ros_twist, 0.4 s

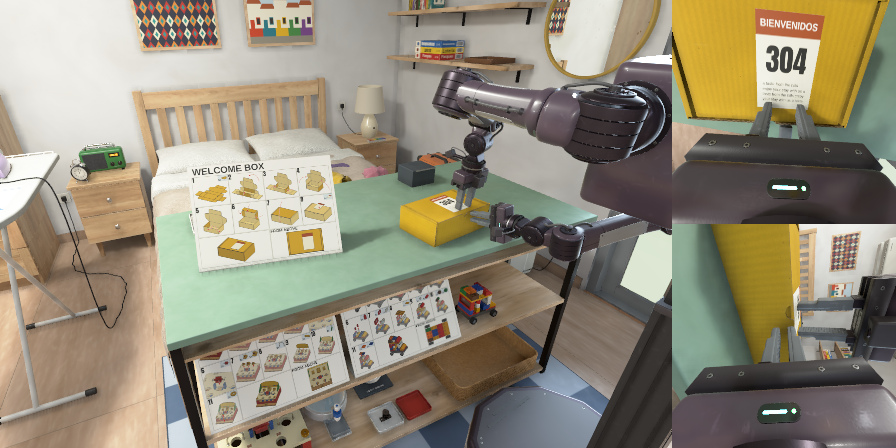R 441 -24 72, 98 1 -18, 18 0 98, 10. L 487 -17 101, 10 0 -99, 1 -100 0, 34. Base. Camera -257 921 613, 76 -46 -45, -53 -85 -2

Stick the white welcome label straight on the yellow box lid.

right_twist: {linear: {x: -0.040, y: -0.151, z: 0.100}, angular: {x: -0.01, y: 0.04, z: 0.00}}
right_gripper: {position: 0.050}
left_twist: {linear: {x: -0.020, y: 0.123, z: 0.123}, angular: {x: 0.01, y: 0.06, z: -0.01}}
left_gripper: {position: 0.101}
cmd_vel: {linear: {x: 0.000, y: 0.000}, angular: {z: 0.000}}
